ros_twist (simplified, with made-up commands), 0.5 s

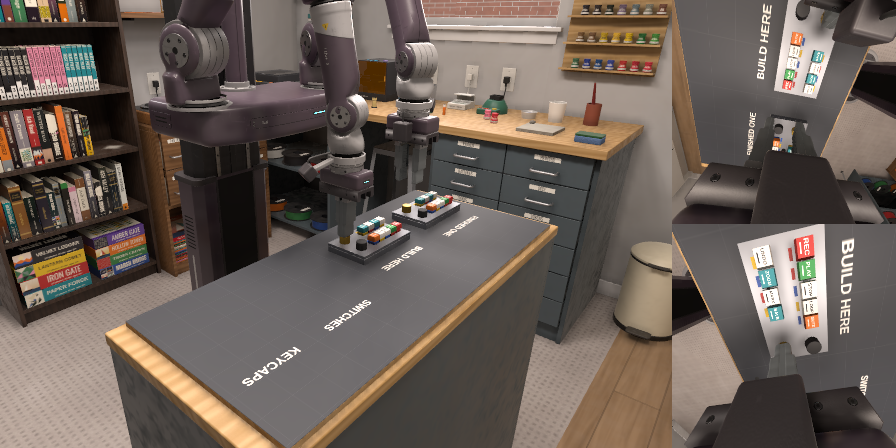R 371 -96 904, 1 -1 -100, 100 -1 1, 0. L 410 60 986, 1 0 -100, -100 0 -1, 28. Base. Camera 917 -755 1283, -60 69 -40, 75 66 1

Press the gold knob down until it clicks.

right_twist: {linear: {x: 0.001, y: 0.000, z: 0.024}, angular: {x: 0.01, y: 0.00, z: 0.00}}
right_gripper: {position: 0.000}
left_twist: {linear: {x: 0.001, y: 0.000, z: 0.000}, angular: {x: 0.00, y: 0.00, z: 0.00}}
left_gripper: {position: 0.028}
cmd_vel: {linear: {x: 0.000, y: 0.000}, angular: {z: 0.000}}
